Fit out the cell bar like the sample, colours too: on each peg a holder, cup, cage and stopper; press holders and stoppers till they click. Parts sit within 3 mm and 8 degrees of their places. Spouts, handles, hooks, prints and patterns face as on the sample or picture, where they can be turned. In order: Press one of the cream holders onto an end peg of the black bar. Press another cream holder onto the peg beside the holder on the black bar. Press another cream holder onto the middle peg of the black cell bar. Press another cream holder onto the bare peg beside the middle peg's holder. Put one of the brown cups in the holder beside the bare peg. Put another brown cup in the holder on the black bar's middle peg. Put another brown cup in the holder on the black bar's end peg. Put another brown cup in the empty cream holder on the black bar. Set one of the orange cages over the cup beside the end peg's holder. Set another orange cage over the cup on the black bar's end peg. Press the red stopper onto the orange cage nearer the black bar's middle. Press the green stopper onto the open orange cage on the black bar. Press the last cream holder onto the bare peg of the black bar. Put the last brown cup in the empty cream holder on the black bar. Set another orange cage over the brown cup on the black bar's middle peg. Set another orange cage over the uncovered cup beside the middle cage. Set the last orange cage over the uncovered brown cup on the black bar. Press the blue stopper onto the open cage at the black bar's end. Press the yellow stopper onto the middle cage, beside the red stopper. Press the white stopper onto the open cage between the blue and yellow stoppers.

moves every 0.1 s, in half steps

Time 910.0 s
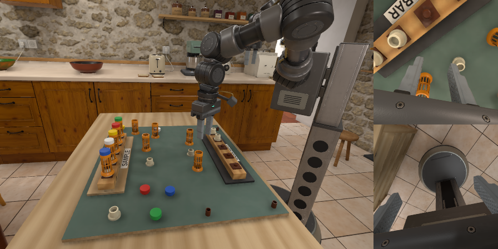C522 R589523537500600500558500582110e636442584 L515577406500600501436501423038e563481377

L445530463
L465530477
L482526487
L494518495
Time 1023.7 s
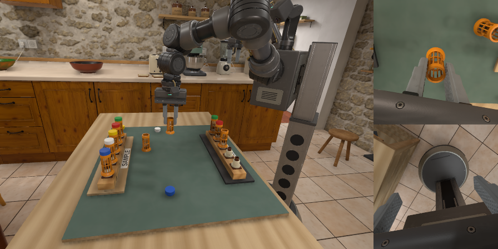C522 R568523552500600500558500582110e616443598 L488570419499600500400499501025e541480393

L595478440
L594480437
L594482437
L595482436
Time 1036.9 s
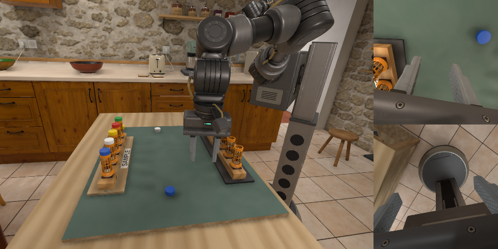C522 R568523552500600500558500582110e615442598 L510572360500600507400500501044e567483381

L414552458504500501500
L419552462504500501500
L430544467
L449532475502500501500
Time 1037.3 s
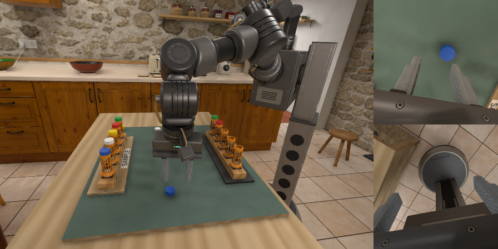C522 R568523552500600500558500582110e615442598 L494582352500599510400500501044e544495384

L468520482
L484510491
hold
hold
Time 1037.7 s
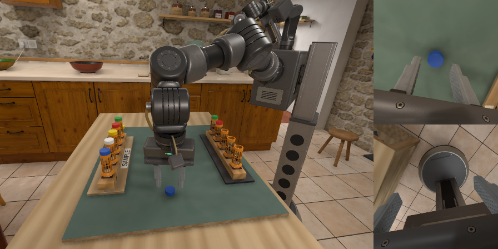C522 R568523552500600500558500582110e615442598 L491584350500599511400500501044e537500386

hold
L500510500
L500520500
L501522498
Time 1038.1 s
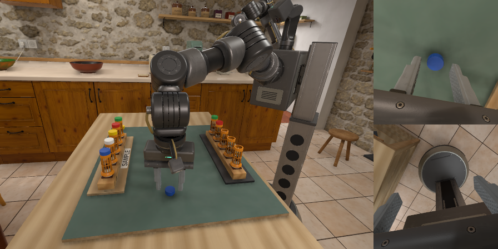C522 R568523552500600500558500582110e615442598 L491587350500599511400500501044e537501386

L501518498
hold
hold
hold
hold
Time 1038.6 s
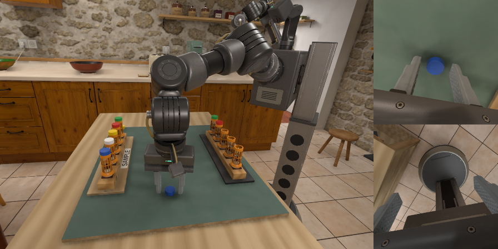C522 R568523552500600500558500582110e615442598 L491589350500599510400500501044e537502386

L500500500500500500460
L500500500500500500460
L502500501500500500460
L502500501500500500473
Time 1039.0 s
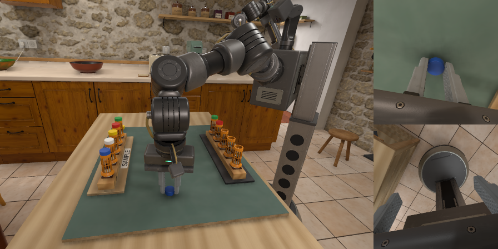C522 R568523552500600500558500582110e615442598 L491589350500599511400500501024e537502385

L500498500
L500488500
L505474503
L520454510
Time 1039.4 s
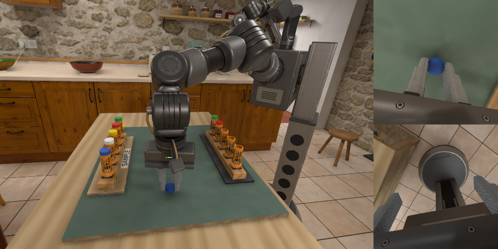C522 R568523552500600500558500582110e615442598 L492586351500599510400500501024e538501386

L537438517
L556432528
L572438534
L581448538
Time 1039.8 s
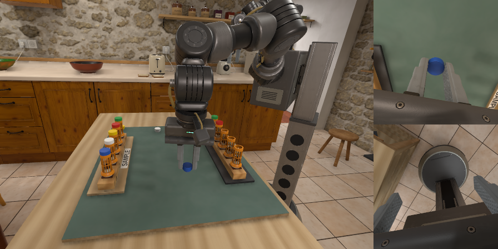C522 R568523552500600500558500582110e615442598 L504572356500600510400500501024e554488383

L584456541e604446496
L587462543e602452502
L589466544
L589472544
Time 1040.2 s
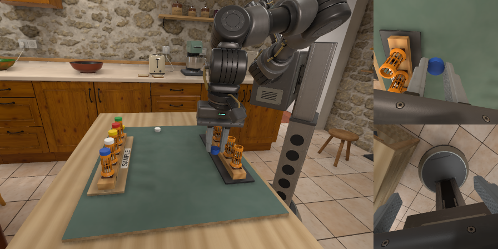C522 R568523552500600500558500582110e615442598 L523565365500600510400500501024e576479382

L586476542
L575484536
L561492529
L539500521
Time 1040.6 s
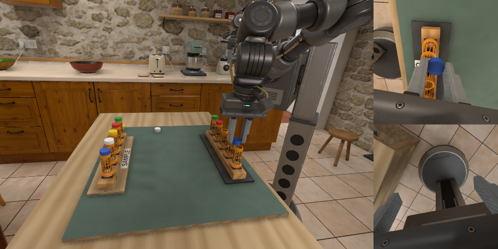C522 R568523552500600500558500582110e615442598 L537562373500599510400500501024e593475385

L523504512
hold
L502500501
hold
hold
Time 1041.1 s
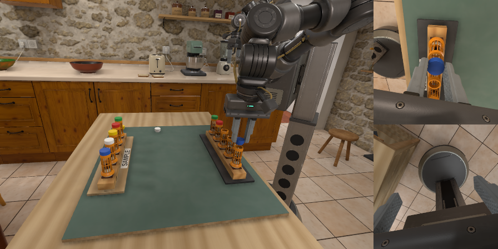C522 R568523552500600500558500582110e615442598 L539562374500599511400500501024e596475385

L500508500
L501514498
L500516500
L500514500
